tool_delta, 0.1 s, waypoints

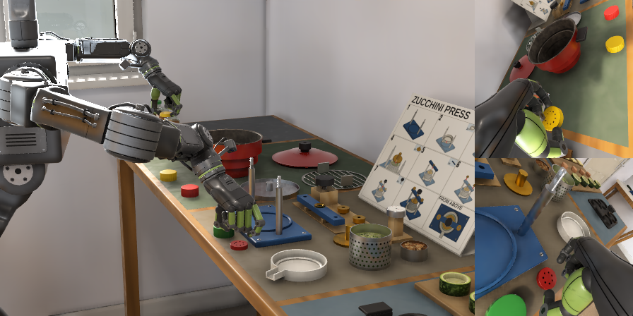R -2 586 1494, 0 100 1, 80 0 -61, 30, tips 16 16 107, 16 78 107, 7 43 74, -10 40 66, -21 39 60. L -224 488 2254, 0 100 0, -86 0 51, 20, tips 17 -22 106, 17 -72 107, 6 -43 68, -10 -41 60, -22 -40 55. Base. Camera 611, 0 27 96, 100 1 0

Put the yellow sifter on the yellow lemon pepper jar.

R499502525500500500499t499500500i500500500r500500500l500500500 L500500500500500500497t500498500i501503499m500500501r500500500l500501500 B500500500
